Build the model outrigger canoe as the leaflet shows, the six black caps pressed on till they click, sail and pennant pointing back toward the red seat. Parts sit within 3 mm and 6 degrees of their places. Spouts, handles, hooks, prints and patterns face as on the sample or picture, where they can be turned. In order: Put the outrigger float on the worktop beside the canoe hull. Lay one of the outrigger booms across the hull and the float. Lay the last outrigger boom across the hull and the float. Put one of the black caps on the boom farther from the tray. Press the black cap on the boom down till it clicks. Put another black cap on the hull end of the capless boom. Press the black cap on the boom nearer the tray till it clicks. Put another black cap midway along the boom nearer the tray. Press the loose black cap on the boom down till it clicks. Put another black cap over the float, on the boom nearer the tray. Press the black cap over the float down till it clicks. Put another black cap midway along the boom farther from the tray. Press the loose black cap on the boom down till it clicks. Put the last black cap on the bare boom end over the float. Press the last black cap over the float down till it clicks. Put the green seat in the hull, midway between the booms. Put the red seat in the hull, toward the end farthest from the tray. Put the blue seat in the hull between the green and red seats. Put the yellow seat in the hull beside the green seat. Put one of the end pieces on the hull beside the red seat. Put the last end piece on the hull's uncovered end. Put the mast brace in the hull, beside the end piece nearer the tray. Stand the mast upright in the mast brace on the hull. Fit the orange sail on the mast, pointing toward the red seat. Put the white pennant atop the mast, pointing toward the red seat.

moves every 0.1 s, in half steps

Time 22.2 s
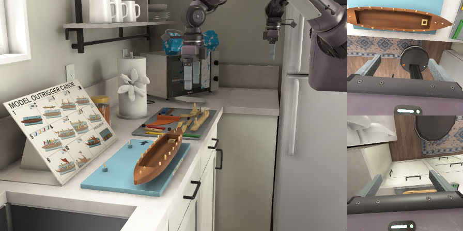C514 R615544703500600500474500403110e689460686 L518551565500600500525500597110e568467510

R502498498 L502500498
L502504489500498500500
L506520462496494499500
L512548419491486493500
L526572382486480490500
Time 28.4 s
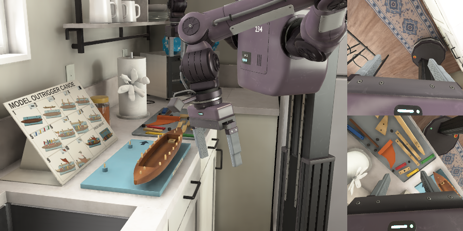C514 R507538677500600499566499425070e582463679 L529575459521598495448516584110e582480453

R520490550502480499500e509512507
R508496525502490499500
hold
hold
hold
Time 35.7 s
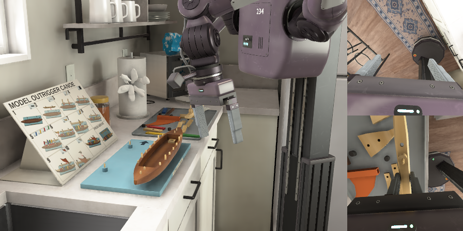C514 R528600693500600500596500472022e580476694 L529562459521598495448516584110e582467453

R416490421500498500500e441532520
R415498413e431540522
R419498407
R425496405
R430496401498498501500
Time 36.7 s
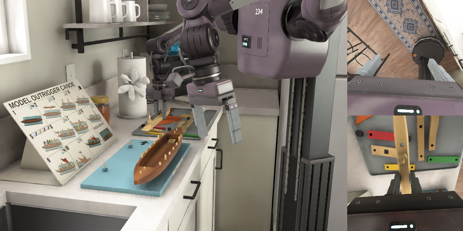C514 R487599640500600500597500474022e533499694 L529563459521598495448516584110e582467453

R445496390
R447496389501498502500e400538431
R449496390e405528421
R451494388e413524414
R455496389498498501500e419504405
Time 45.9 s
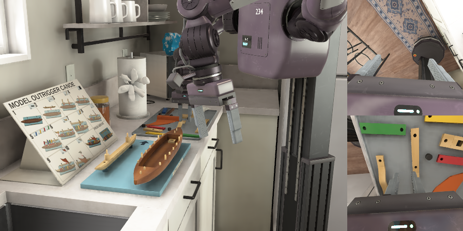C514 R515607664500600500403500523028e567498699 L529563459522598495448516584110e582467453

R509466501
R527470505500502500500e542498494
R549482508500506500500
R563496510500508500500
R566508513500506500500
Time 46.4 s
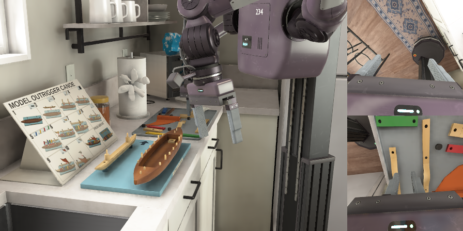C514 R526603666500600500404500527028e580495697 L529562459521598495448516584110e582467453

R555518511500504500500
R539522508500504500500e509476495
R521520505e488480502
R509518501e479490505
Re487494505
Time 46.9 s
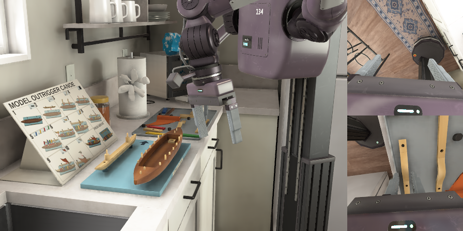C514 R533608668500600500404501529028e583490696 L529563459522598495448516584110e582467453

R503502501
hold
hold
R502514499501502502500e480496505
R503528501e456492509
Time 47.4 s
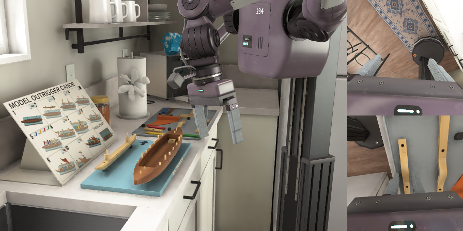C514 R533610668500600500405500530028e581489697 L529563459521598495448516584110e582467453

R503530503e456496509
R503522501e464500506
R503512501e478502503
Re496502501
hold
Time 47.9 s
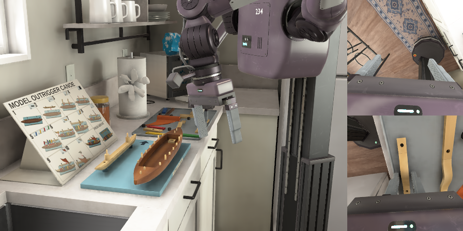C514 R533615669500600500405500530028e574488698 L529562459522598495448516584110e582467453

R502498499503500501472
hold
R502498499500500500500
R502498499
hold
hold
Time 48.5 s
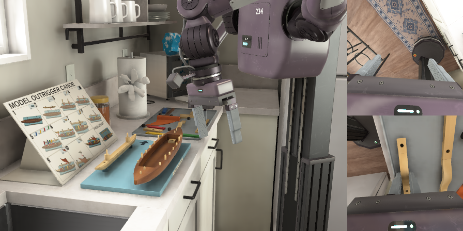C514 R533614668500600501405499530017e574488698 L529563459521598495448516584110e582467453

hold
hold
R502480499
R499456498
R490434489500504500500e526484491
R476426472500510500500e513492495
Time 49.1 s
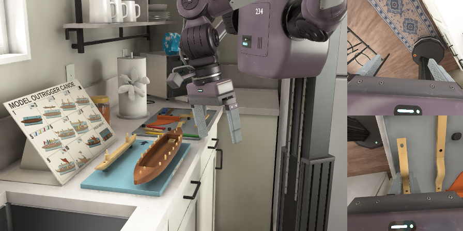C514 R532608668499600501405499530017e579485697 L529563459522598495448516584110e582467453

R451444451500518500500e465518510
R432468432499524498500e410538521
R421484417499530498500e371550517
R423490406500534500500e358552505
R431490399500536500500
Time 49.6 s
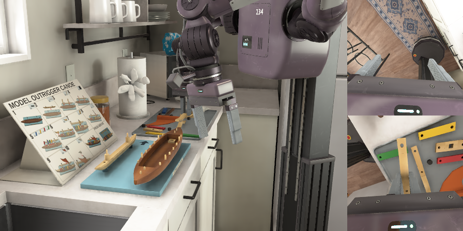C514 R516597651500600500413500550017e555495699 L529563459522598495448516584110e582467453

R436488395501536502500
R444488392501536502500
R447488389498538501500
R449488389498538501500
R448488387500538500500
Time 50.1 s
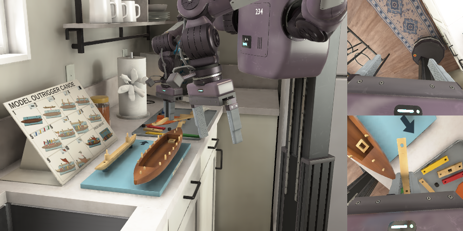C514 R497594618500600500438500579017e517502685 L529563459521598495448516584110e582467453

R452490385500538500500e392502396
R454490385498538501500e404474387
R455488387499536503500e418460384
R457486388501536502500e435464381
R459488387498538501500e451474382
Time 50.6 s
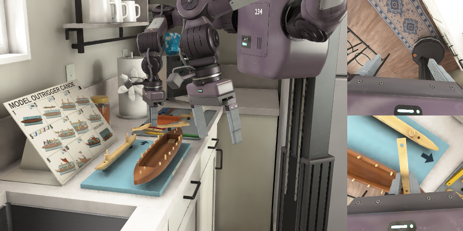C514 R483591587500600501470499595017e493496654 L529563459521598495448516584110e582467453

R460488385498538501500e463476380
R462488388500536500500e474482376
R463490392498534501500e486490386
R469490403498532501500e496492396
R470490413499530503500e503494399
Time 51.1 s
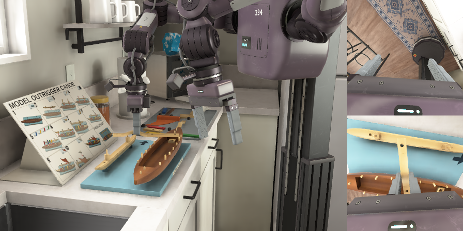C514 R473589559500600500501500600017e487492623 L529563459521598495448516584110e582467453

R475494426499526503500
R481498439498520501500
R485504450498516501500
R488514466500512500500
R494518483500506500500
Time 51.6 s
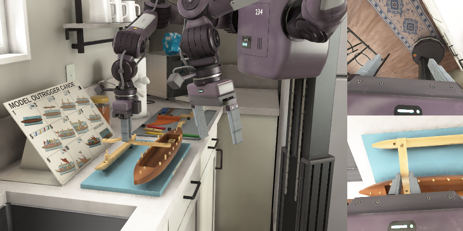C514 R467589540500600500521500598017e489494605 L529563459521598495448516584110e583467453

R499516496
R501510504
hold
R501498504500502500500
hold
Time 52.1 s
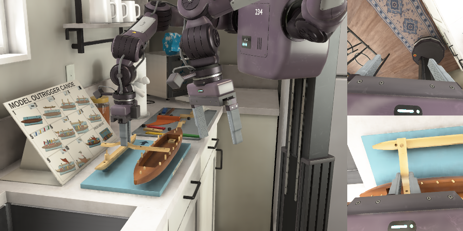C514 R466592538500600500524500597017e489496604 L529563459521598495448516584110e582467453

hold
hold
hold
R502498506
R503498508
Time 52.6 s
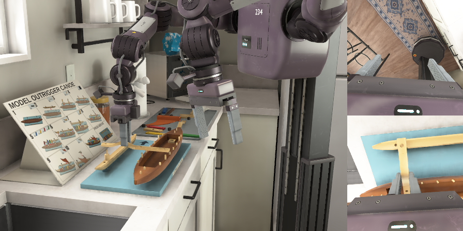C514 R466592538500600500524500597017e489496604 L529563459521598495448516584110e583467453

hold
R502498506
hold
hold
R503506503
R505514502
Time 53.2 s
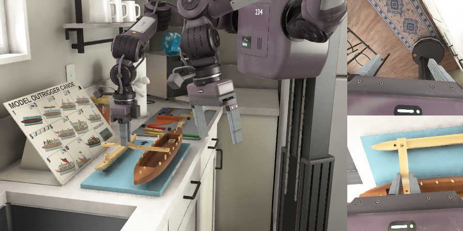C514 R466593539500600500524500597017e489496604 L529563459521598495448516584110e582467453

R505516502
R503514503
R501514504
R501514504
R501514504
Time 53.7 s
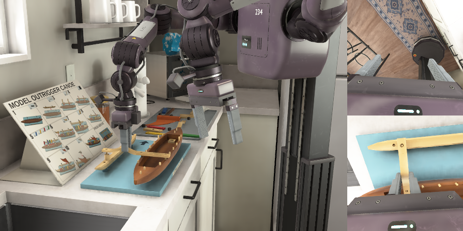C514 R466597539500600500524500597017e490499603 L529563459521598495448516584110e582467453

R503514503
R503508503
hold
hold
R501500504500500500510
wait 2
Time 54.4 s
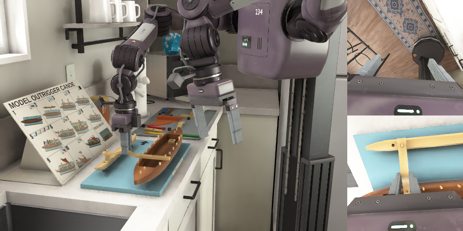C514 R466599539500600500524500597017e490500603 L529563459521598495448516584110e582467453

hold
hold
hold
hold
hold
R502478506
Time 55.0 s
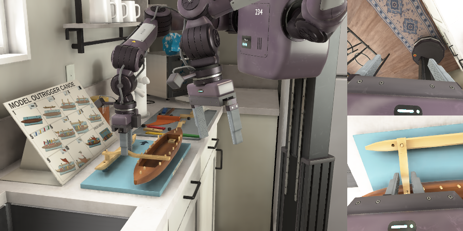C514 R466599539500600500524499597027e490500603 L529563459521598495448516584110e582467453

R504460511498502501500
R508466535498510501500
R514482565500520500500
R521496597500528500500
R524504619500536500500e494500610
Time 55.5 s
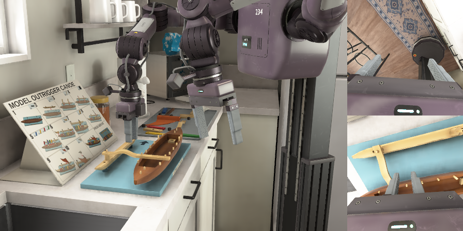C514 R470593555499600500540500592027e487497619 L529563459521598495448516584110e582467453

R527510628500540500500e502498616
R530510629500538500500
R529508627499538498500
R529508627501540497500
R532508629502540499500
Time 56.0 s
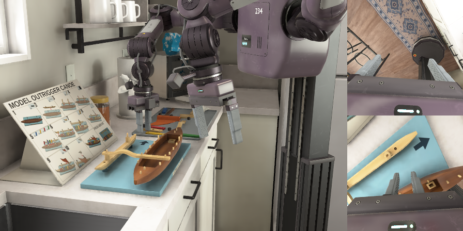C514 R477596590500600500572500570027e492497653 L529563459521598495448516584110e582467453

R534510628500540500500
R534510628500540500500
R534508628502538499500
R535508625502538499500
R537508625500540500500
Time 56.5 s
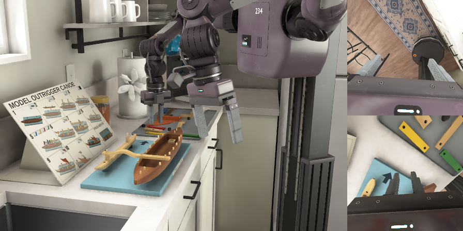C514 R485598622500600500591500542027e515499683 L529563459521598495448516584110e582467453

R541508624500540500500
R542508623500540500500
R546510622500538500500e621506545
R549508618502538499500e621510532
R549506604502536499500
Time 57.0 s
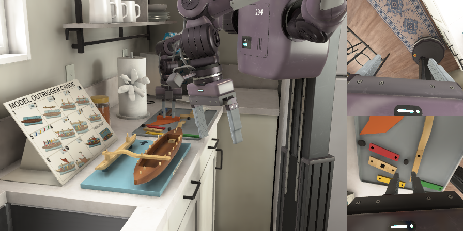C514 R498601659500600500600500502027e549500699 L529562459521598495448516584110e582467453

R548506591500532500500
R548508579500526500500
R543508563500522500500e565498499
R536512549502518499500e544500498
R527518535502512499500e525500500
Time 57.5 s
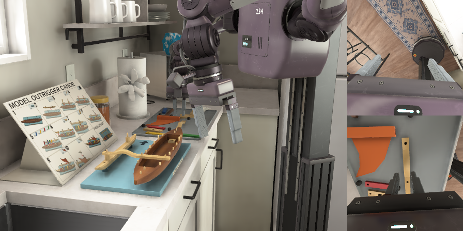C514 R509604677500600500598500480027e570500699 L529562459521598495448516584110e582467453

R515522520500506500500
R506520506500502500500
hold
R502502499
hold
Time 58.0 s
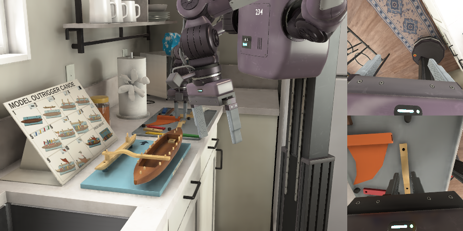C514 R510608679500600500598500478027e570500699 L529563459522598495448516584110e582467453

hold
hold
hold
R503498497
R502498495
hold
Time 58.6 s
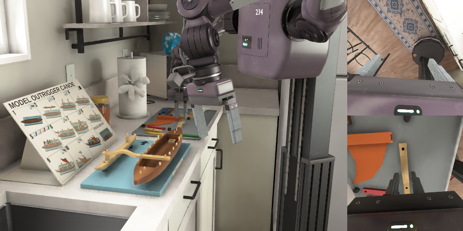C514 R510608678500600500598500478027e570500699 L529563459521598495448516584110e582467453

R501500497
hold
hold
R503512501
R503526501501502502500
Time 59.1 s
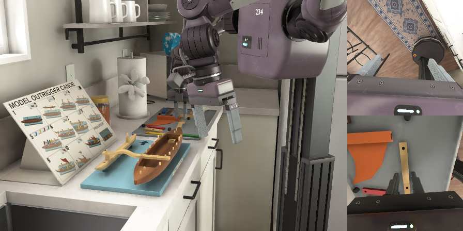C514 R510608678500600500598500478027e569500699 L529563459521598495448516584110e582467453

R504528499
R504522499500500500500
R503512501
hold
hold
R504498499500500500474
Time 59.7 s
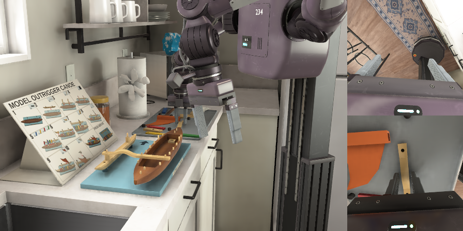C514 R510614678500600500597500477027e566500699 L529563459521598495448516584110e582467453

hold
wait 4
R502498499
hold
hold
R502478499
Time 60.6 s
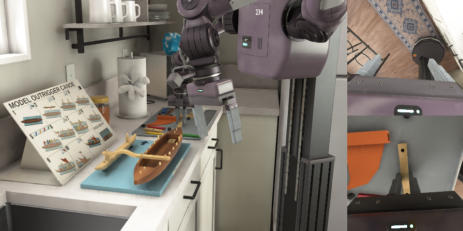C514 R511614678500600500597500477017e566500699 L529563459521598495448516584110e582467453

R501452497e525498498
R496424489500496500500e529498498
R486406477500488500500e515498499
R470418457500476500500e474488505
R453442438500466500500e428474506 Le494500502
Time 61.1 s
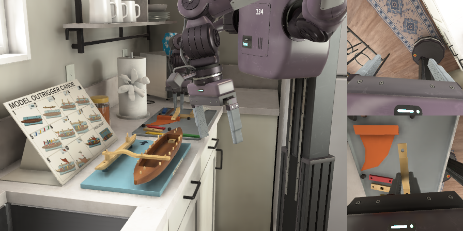C514 R507595673499600500599501487017e570498699 L529562459521598495448516584110e582467453

R442468412500456500500e392482501
R440486394500448500500
R446492387500444500500
R456492384500444500500
R464492383500446500500
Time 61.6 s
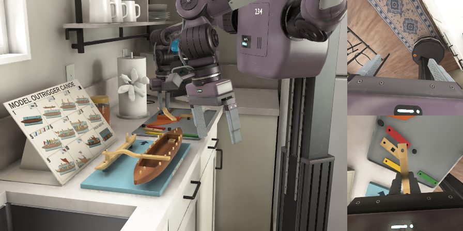C514 R491590645500600500594500535017e539498696 L528563459522598495448516584110e582467453

R465492381498446501500
R465492381498444501500
R468492382500446500500e389506424
R471492385500448500500e396492413
R473492391499450503500e410478411
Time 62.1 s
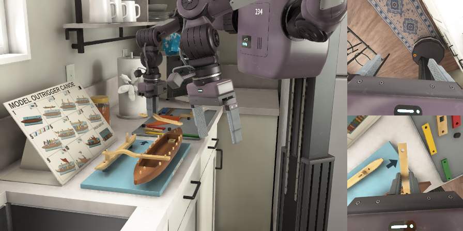C514 R481589613500600500564500577017e508500677 L529563459521598495448516584110e582467453

R479492402499456503500e427466411 Le494498502
R483492415500460500500e442472417
R486494429500466500500e456486428
R487500439498472501500
R489508451498478501500
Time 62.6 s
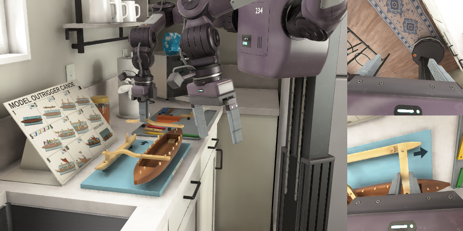C514 R476587591500600500534500594017e494494657 L529562459521598495448516584110e582466453

R492516465500482500500
R497518480
R501516496
R503508501498500501500
hold
